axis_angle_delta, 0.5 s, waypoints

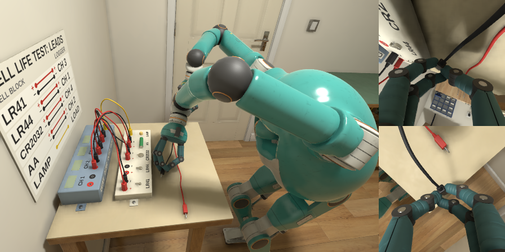R 400 -237 67, 13 17 -98, 76 -65 -1, 0, tips 0 -8 145, 12 12 147, -12 -2 142. L 509 64 39, 30 66 -69, -94 8 -33, 0, tips 0 6 142, 12 -13 146, -12 2 142. Base. Camera 553 550 526, -18 -82 -55, -98 16 8

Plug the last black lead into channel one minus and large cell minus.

right position: 3.5 6.9 2.2; rotation: 0.32 -0.29 -0.90 21.5; thumb: 0.0 0.9 -0.4; index: 0.0 -1.9 -0.9; middle: 0.0 -0.2 -0.1
left position: 1.8 2.6 3.8; rotation: -0.92 -0.02 0.38 26.5; thumb: 0.0 -0.6 -0.2; index: 0.0 1.6 -0.6; middle: 0.0 0.1 0.0
base: 0.0 0.0 0.0
